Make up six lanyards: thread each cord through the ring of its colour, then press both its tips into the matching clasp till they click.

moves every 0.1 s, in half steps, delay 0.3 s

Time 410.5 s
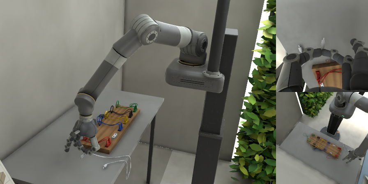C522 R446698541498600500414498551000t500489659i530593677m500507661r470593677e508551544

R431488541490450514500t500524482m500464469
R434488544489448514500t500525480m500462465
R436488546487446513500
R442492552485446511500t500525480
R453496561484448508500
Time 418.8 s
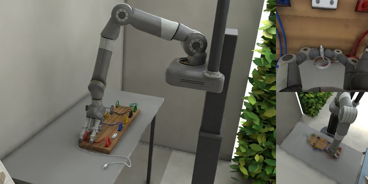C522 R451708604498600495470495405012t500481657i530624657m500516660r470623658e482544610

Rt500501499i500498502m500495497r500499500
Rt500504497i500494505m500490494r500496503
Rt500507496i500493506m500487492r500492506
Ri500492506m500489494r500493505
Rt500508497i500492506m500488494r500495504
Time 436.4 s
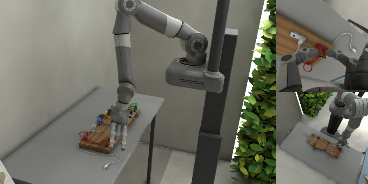C522 R477697575480598496516499401018t500478657i530625657m500520660r470624657e489532594

R497502479495556485500e543514403
R496504481496558489500
R497504479497560495500
R501506480500560498500
R498506481500560498500
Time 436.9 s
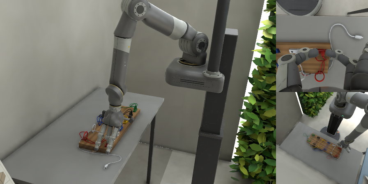C522 R477698570498600500461499408018t500478657i530625657m500520660r470624657e499532568

R501506480500560500500
R501504480500560500500e529518455
R499504479500560500500e534520452
R499506479500560500500
R499504479500560500500
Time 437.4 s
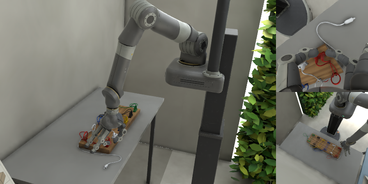C522 R477700564500600500416500445018t500478657i530625657m500520660r470624657e507537552

R499504479500560500500
R499504477500558500500
R499506471500554500500
R498510458500546500500e538528462
R496512446500534502500
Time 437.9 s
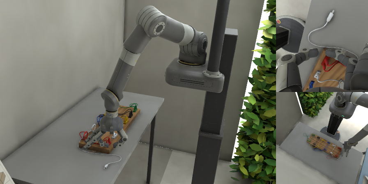C522 R476701558500600500400500501018t500478657i530625657m500520660r470624657e516543541

R497512444500522502500
R497508450500512500500
R498506467
R498504481
R499502494500500500500
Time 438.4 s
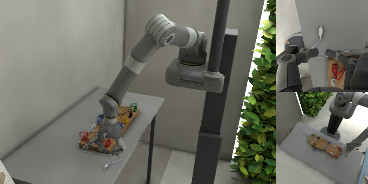C522 R475704545500600500408500539018t500478657i530625657m500520660r470624657e525550532

hold
hold
R500510500
R500520500500502500500
R500530500
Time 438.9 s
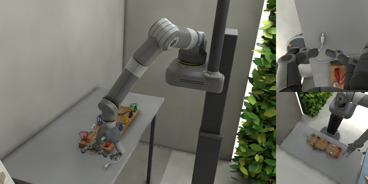C522 R475705540500600500409500541018t500478657i530625657m500520660r470624657e527552530

R500536500500502502500
R500532502e495528497
R500524502t500504500m500496500
R500516500t500505500m500495500
R500510500m500495500
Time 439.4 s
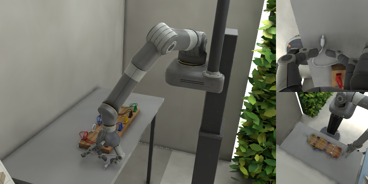C522 R475711540500600500409500542018t500478657i530625657m500520660r470624657e526557530

Rt500504500m500495500
R502502500m500495500
Rt500503501
Rt500503501m500496501
Rt500503501m500496501
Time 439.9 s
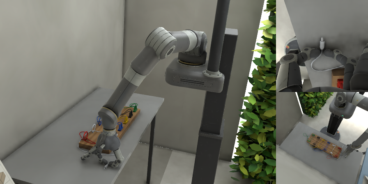C522 R475715540499600500409499543008t500483657i530625657m500515660r470624657e525561529

Rt500504500m500495500
Rt500504500m500495500
Rt500504500m500495500
Rt500504500m500495500
Rt500509494i500498502m500485490r500497503
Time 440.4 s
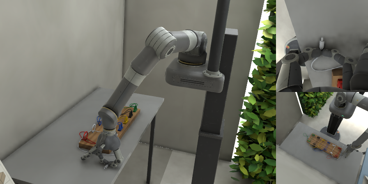C522 R475715540499600500409500542000t500487658i530625657m500509660r470624657e525561529

R502500500t500518487i500495505m500471478r500493506
R502492500t500525480i500491508m500462465
R502476500i500491507r500492506
R500460500i500492506m500463467r500492506
R500448500i500492506r500492506
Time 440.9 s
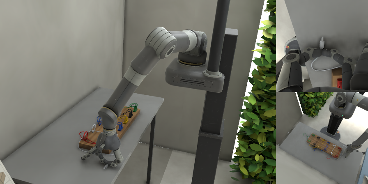C522 R475714540499600500409499543000t500488658i530623659m500508661r470622659e525561529

R500444502i500492505r500492505
R500454502i500492505r500492505
R500470500500500498500r500492505
R500486500i500494504r500492505e509492498
Ri500494503r500492504e507502496
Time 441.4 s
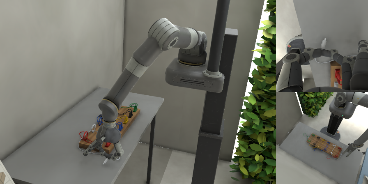C522 R475703540499600500410499543000t500489658i530610668m500507660r470610668e528551530

hold
Ri500498501
R500498500i500497501r500496502
R496488501i500496501
R489476504i500497501r500497501
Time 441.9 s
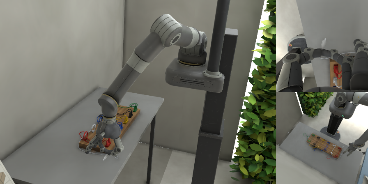C522 R475699540500600500410500543000t500489658i530600674m500507660r470598675e529548530

R473456510500496500500i500497501
R455440516500490500500
R435438522500480500500
R417444528500468500500e462480532
R404460533500456498500e446496539
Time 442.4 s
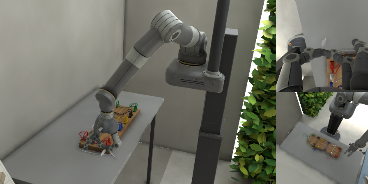C522 R470692542500600500409500540000t500489658i530596676m500507660r470594676e529545531

R395474537500448500500e431508547
R392488540500444500500e426518552
R393494543500442500500e425526556
R400498550500442500500e428528561
R407500562500442502500e432522568
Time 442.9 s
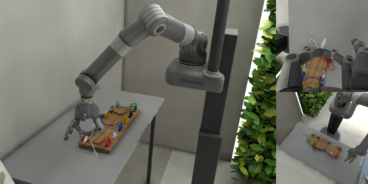C522 R448681549500600500400500508000t500489658i530595676m500507660r470594676e517541541

R422500576498442501500e437516574
R438498590498442501500e445508575
R462498600500442502500
R485500605501442504500
R508498607504444507500
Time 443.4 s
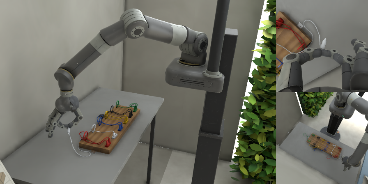C522 R420680568501600500415501448000t500489658i530595676m500507660r470594676e497548559

R525498604508444510500
R543500595508444516500
R557500581508448520500e511428568
R564498558506454518500
R567498536504460517500
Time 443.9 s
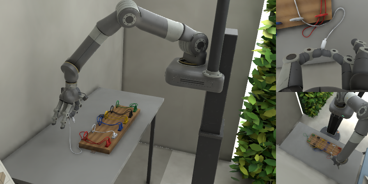C522 R420680597494600503455500410000t500489658i530595676m500507660r470594676e490540579

R566500524504462517500
R567502512503464515500
R567500502501464515500
R572502492498462516500e514488608
R585506481495456519500e511502603
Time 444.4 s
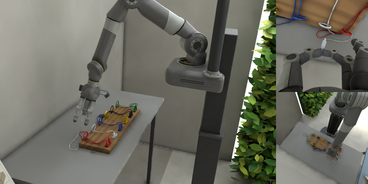C522 R436680609477597501492500400000t500489658i530595676m500507660r470594676e493523603

R595514473493454523500e503522599
R596528469490460524500e490552596
R585542471491472522500e477578587
R567552477490482518500e473596572
R549550485490490514500e476596556
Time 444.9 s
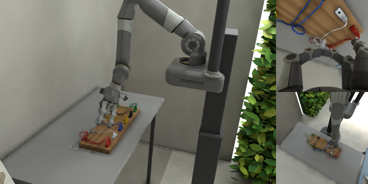C522 R461682604460591486535500406000t500489658i530595676m500507660r470594676e495521630

R530538493493496511500
R517522498
R506510499500500502500
hold
hold
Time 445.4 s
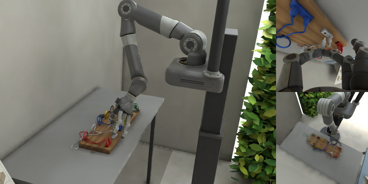C522 R475693599450583474546500411000t500489658i530595676m500507660r470594676e489543647

hold
hold
R500506502
R500512502
R500514500
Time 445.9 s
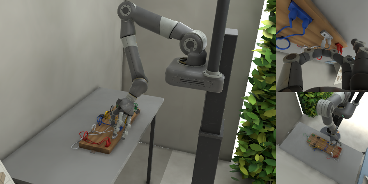C522 R475694599450582474546500411000t500489658i530595676m500507660r470594676e489545648

R498514500
R497510497
R493508496
R493506496
R493506496
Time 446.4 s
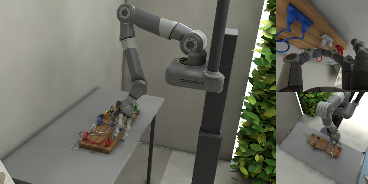C522 R475697599450583474546500411000t500489658i530595676m500507660r470594676e488548648

R495508497
R499508498500500502500
R506504499496500509500
R514502503490500518500
R519502505486500523500
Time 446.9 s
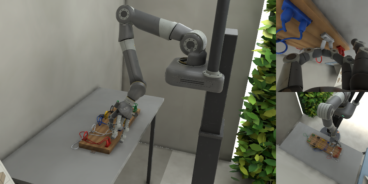C522 R473699598450582474546500411000t500489658i530595676m500507660r470594676e487550647

R523502506485500527500
R524506504486500525500t500522484m500466471r500501500
R518508502489502522500t500520485i500502499m500468474r500502499
R510508502493502513500t500518487i500503499m500471477r500504498
R504506501497500505500t500517489i500505498m500474481r500505498
